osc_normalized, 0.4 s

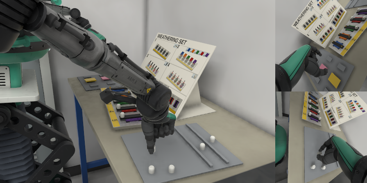R 326 -287 52, 1 -1 -100, 62 78 0, 2, tips 15 34 124, 16 58 125, 7 44 68, -10 40 60, -21 40 54. L 371 385 155, 0 0 -100, -86 50 0, 35, tips 15 -12 124, 15 -81 126, 7 -43 74, -10 -40 66, -21 -39 60. Base. Camera 65 -768 413, 39 85 -35, 91 -41 0

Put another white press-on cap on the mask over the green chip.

[0.136, 0.489, 0.134, 0.000, 0.000, 0.000, 0.99, 0.000, 0.000, 0.000, 0.000, 0.000, 0.000, 0.000, 0.001, -0.020, 0.000, 0.005, -0.009, -0.003, 0.008, -0.014, 0.000, 0.000, 0.000, 0.000, 0.000, 0.000, 0.26, 0.000, 0.000, 0.000, 0.000, 0.000, 0.000, 0.000, 0.000, 0.000, 0.000, 0.000, 0.000, 0.000, 0.000, 0.000, 0.000, 0.000, 0.000]
